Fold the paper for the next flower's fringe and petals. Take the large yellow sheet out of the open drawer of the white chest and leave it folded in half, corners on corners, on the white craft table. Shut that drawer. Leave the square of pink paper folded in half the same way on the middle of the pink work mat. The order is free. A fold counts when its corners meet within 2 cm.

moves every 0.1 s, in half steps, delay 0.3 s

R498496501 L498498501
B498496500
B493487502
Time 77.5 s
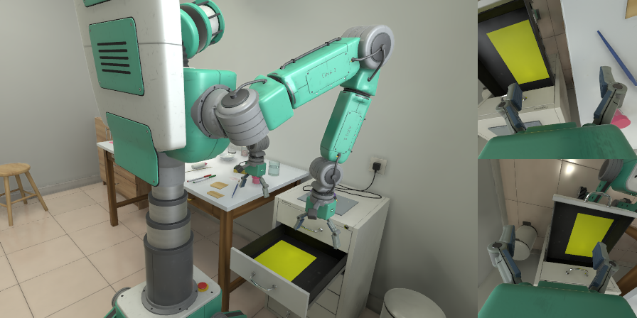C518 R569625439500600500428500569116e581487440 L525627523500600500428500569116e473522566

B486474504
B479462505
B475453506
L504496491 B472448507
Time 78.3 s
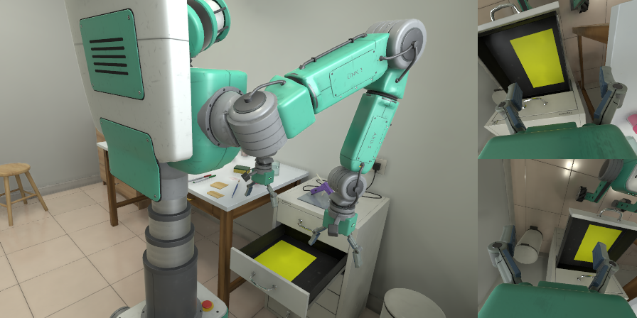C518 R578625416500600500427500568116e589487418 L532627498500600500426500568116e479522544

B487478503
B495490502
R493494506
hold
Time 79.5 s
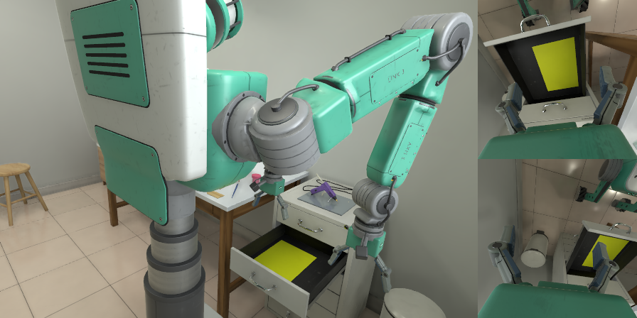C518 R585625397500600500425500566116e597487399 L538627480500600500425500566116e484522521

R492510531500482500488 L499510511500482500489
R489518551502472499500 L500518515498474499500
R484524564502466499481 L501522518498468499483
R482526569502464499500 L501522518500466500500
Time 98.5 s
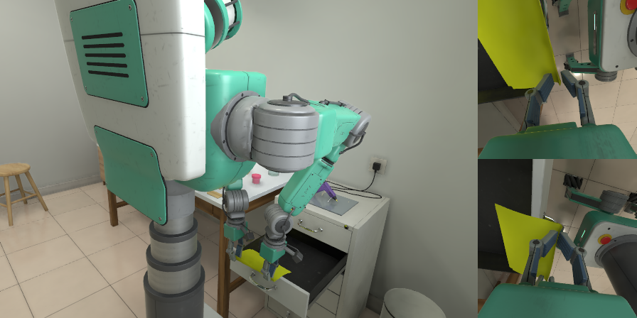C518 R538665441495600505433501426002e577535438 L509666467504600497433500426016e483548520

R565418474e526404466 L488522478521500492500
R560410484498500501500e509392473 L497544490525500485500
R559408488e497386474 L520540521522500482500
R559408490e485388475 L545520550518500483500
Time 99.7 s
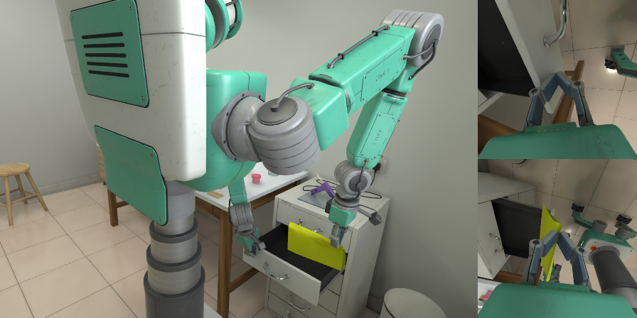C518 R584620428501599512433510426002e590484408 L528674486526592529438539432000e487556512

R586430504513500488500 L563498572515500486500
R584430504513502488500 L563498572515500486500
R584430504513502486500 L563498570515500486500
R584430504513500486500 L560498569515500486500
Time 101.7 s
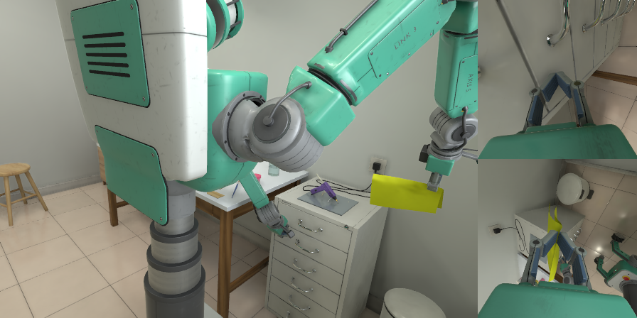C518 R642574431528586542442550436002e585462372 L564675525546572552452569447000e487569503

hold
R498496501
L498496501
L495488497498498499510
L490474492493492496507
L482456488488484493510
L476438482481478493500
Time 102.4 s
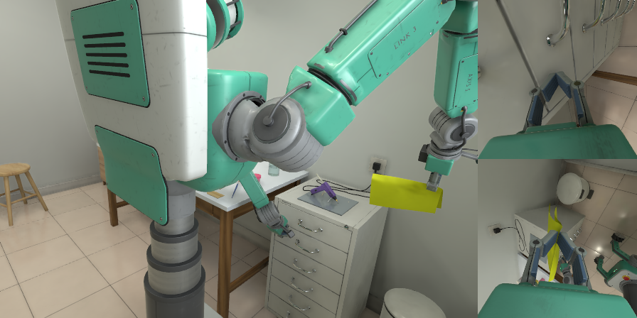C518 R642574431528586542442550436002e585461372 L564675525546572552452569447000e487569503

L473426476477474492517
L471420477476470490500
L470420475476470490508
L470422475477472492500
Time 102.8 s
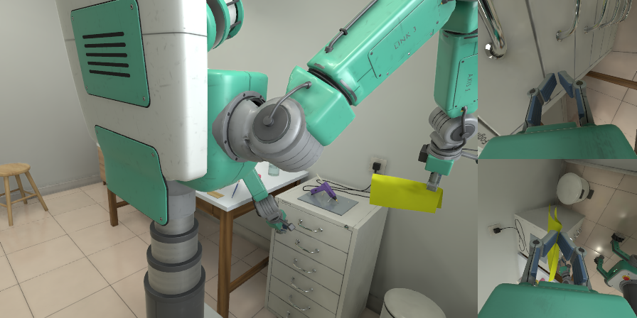C518 R642574431528586542442550436002e585461372 L560665522544575549462565434014e486555513

L470422475477472492507
L471422477475470490500
L470422475475470490507
L470422475476470490500
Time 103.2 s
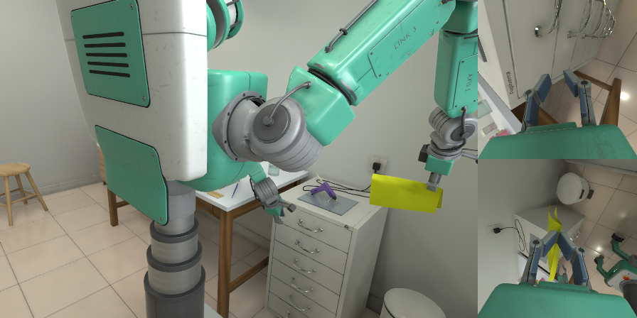C518 R642574431528586542442550436002e585462372 L555651517540580545480556420025e483545521

L470422475476472490508
L473422476476472490500
L473422476475470492507
L470422475475470492500
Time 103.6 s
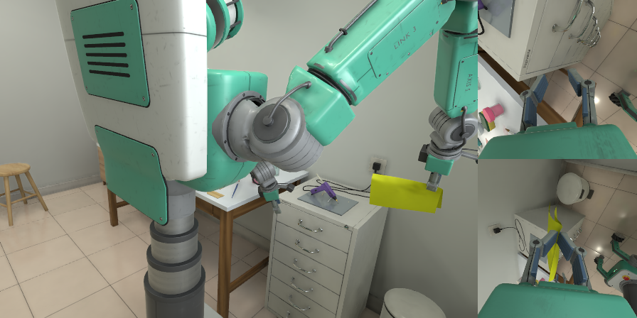C518 R642574431528586542442550436002e585462372 L549634512537584539502541409038e477534529

L470422475476472490508
L470422475476472490500
L472422474476470490507
L472422474477470492500
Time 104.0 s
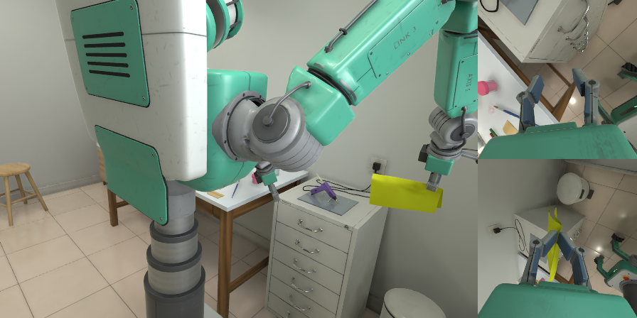C518 R642574431528586542442550436002e585462372 L544618507535588531524524406052e469525535

L476432480479476493504
L481448484484482494500
L487468489491488496500
L493486496496494499500
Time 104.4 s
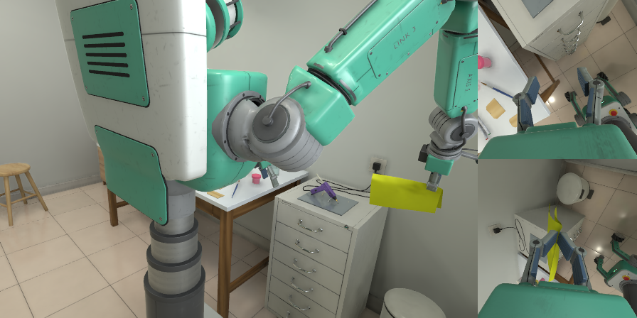C518 R642574431528586542442550436002e585462372 L537600500536590523547503412069e458516540

hold
hold
hold
hold
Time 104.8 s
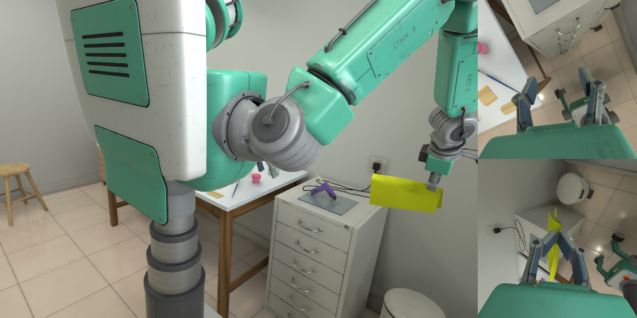C518 R641574431528586542442550436002e585462372 L535594499537591520554497416070e456515541

B501504500
B502510500
B503516500
B504521500
B505527500
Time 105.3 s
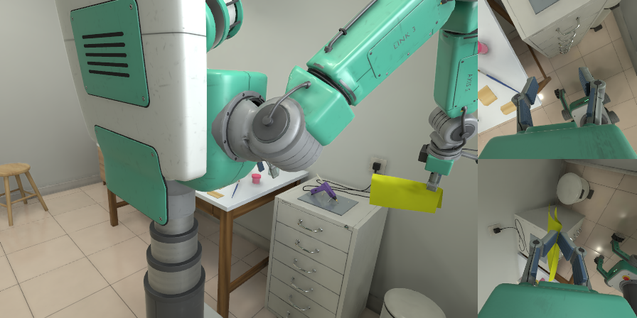C518 R642574431528586542442550436002e585462372 L535595499537591520554497416070e456515541

B506532500
B507536500
B508540500
B508544500
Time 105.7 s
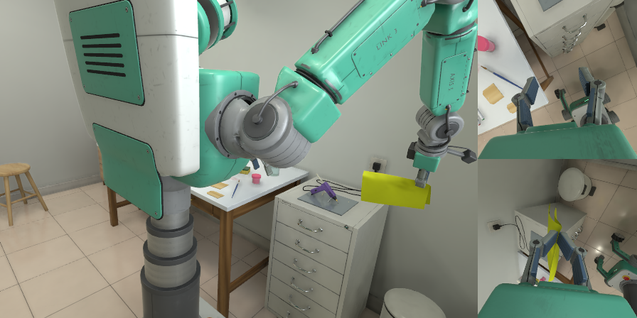C518 R635574439528586542442550436002e576461383 L529595507537591520554497416070e447515551

B509549499
B510553500
B511557500
B512560500
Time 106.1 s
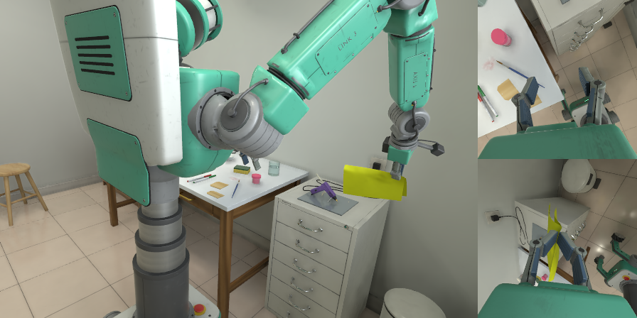C518 R624574454528586542442550436002e565461398 L517595522537591520554497416070e436515566

B512563500
B512565500
B513568500
B514570500
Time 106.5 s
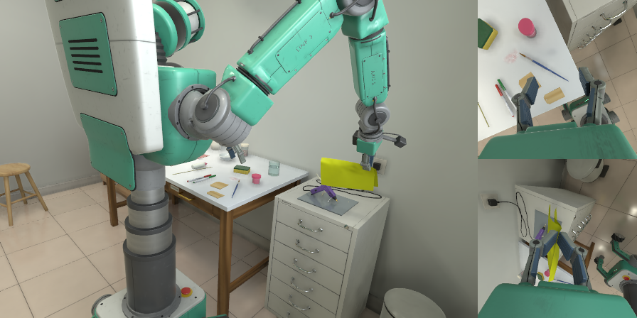C518 R610574471528586542442550436002e553461413 L504595539537591520554497416070e425515582

B514572500
B513573500
B514574500
B514574500
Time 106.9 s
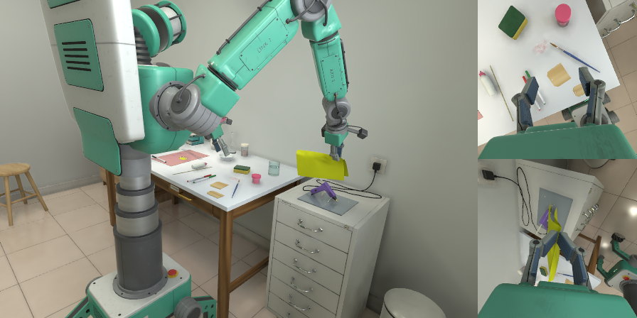C518 R593574494528586542442550436002e535461436 L486595563537591520554497416070e407515605

B514574500
B514574500
B514573500
B514572500
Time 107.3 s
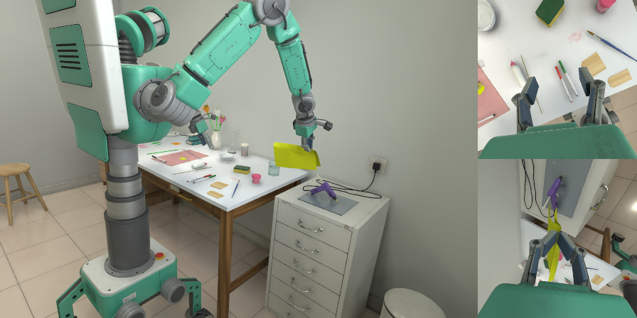C518 R570574523528586542442550436002e511461468 L464595592537591520554497416070e382515637

B513570500
B513569500
B513567500
B513564500
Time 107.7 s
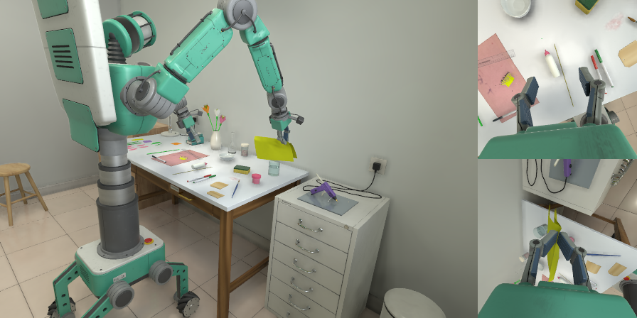C518 R551574549528586542442550436002e492462493 L445595617537591520554497416070e363515662

B512561500
B511558500
B510554499
B509550499
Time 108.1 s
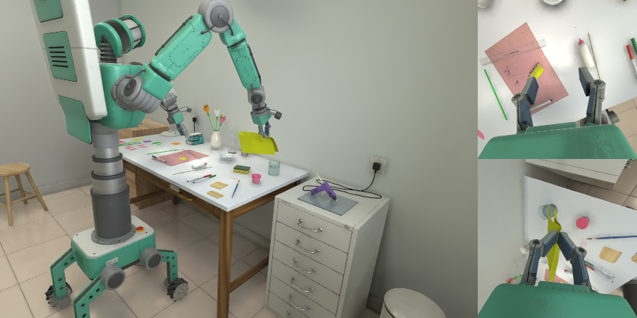C518 R535574569528586542442550436002e479462510 L429595637537591520554497416070e350515679

B508546500
B508542501
B507537500
B506532500
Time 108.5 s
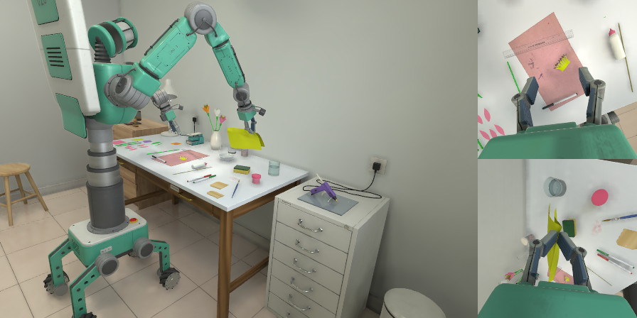C518 R521574588529586541442550436002e464462529 L414595656537591520553497416070e336515698

B505528500
B505523500
B504517500
B502512500
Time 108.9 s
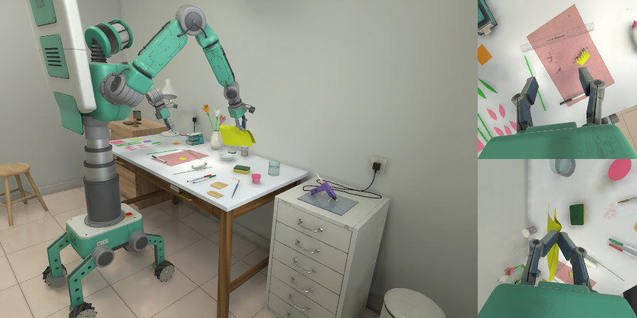C518 R509574603529586541442550436002e452462544 L403595671537591520554497416070e324515713

B501506500
hold
hold
hold
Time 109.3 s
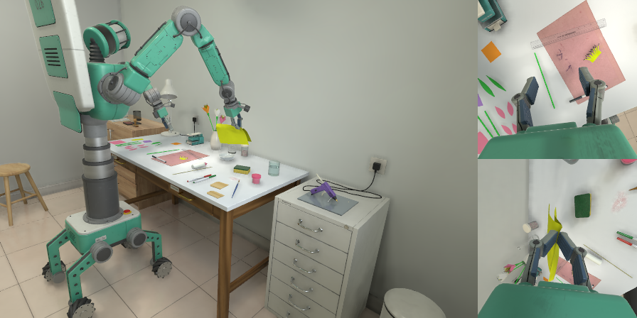C518 R505574608529586541442550436002e449462549 L399595676537591520554497416070e320515718

hold
hold
hold
hold
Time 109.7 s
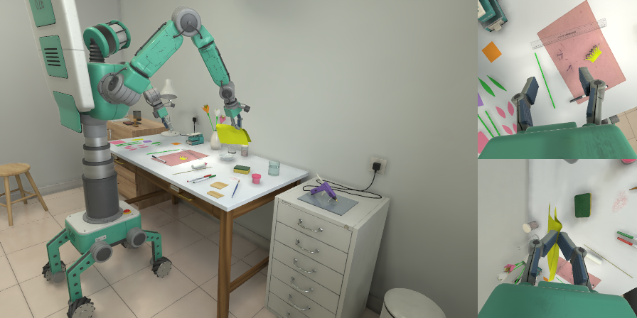C518 R506574608528586542442550436002e449462549 L399595676537591520554497416070e321515718

hold
hold
hold
R508504506 L483500507496494499500
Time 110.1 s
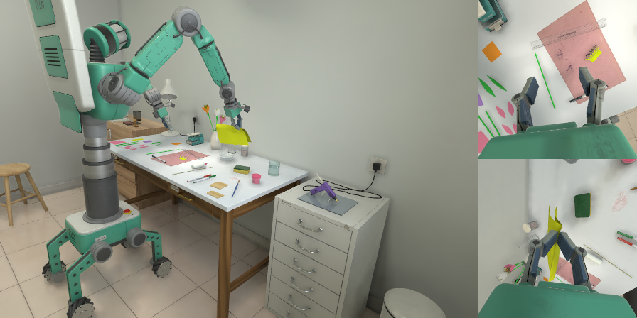C518 R506574608528586542442550436002e449462549 L399595676537591520554497416070e320515718

R521514515 L467502515492488500500
R539530529 L450508528486480502500
R557544541 L437510536480472501503
R566552546 L429512538478470502500
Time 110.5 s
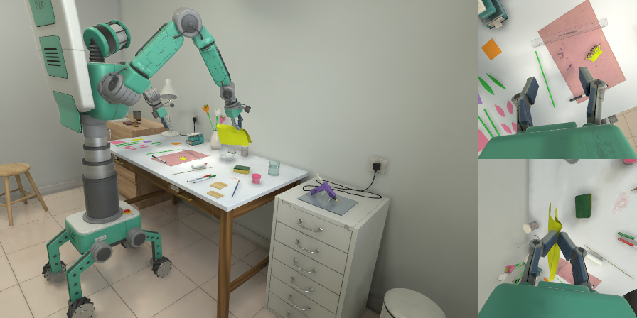C518 R507575609528586542442550436002e449462550 L397595677536591519556495417070e319515719

R569552548 L429512538478470502504
R571552547501502498500 L429510536478470502500
R571554547 L427510536480470501500
R571554547502502499500e531594562 L429510538480470503500
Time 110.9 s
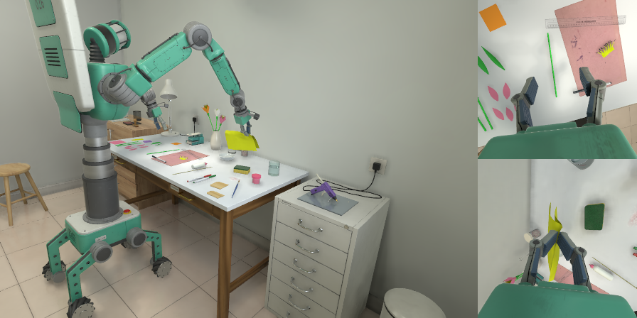C518 R520586617528587541442549435002e458473558 L384598684532594513571485431074e305518724

R566554544500502500500e525598562 L429512538478470504500
R538560525498502501500e520586542 L429512538478470502500
R508568500497502503500e516570522 L428512538478470502504
R486570479495500504500 L427510536480470501500
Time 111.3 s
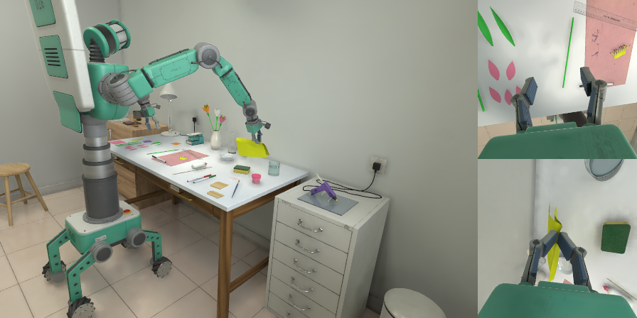C518 R537600629528587541441549436002e467496573 L368601693528596503586476455074e280522728

R473568470493500506500 L429510536480470501500
R471564471495500505500 L431510537478470504500
R477558475497500503500 L431510537478470504500
R480554479 L431510537480470501500
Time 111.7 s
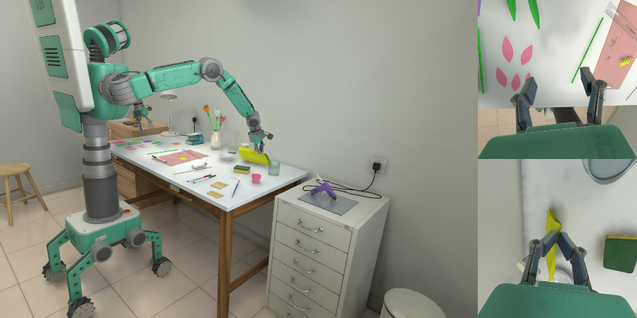C518 R536615626525589537439544434002e470507575 L352604702528596494594471480078e259525726

R483550482 L429512538480470501503
R488542485 L429510538480470501500
R491532490500500500511 L431510537478470504500
R494516493 L431510537478470504500
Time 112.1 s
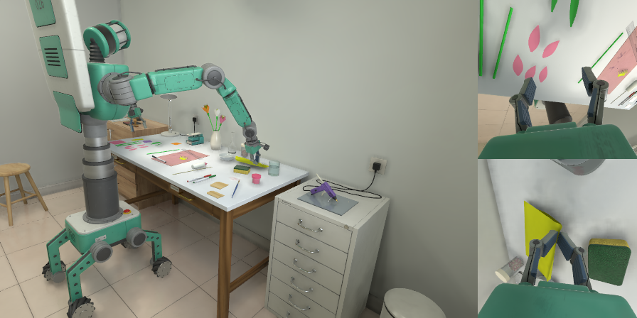C518 R532628622524590535438542433002e473514572 L338606710529595485596472506081e241528719

R498502499500500500518 L433510537480470501500
R498494499 L431510535480470501500
R499492498 L431510535478470504504
R499494498 L431510537478470504500
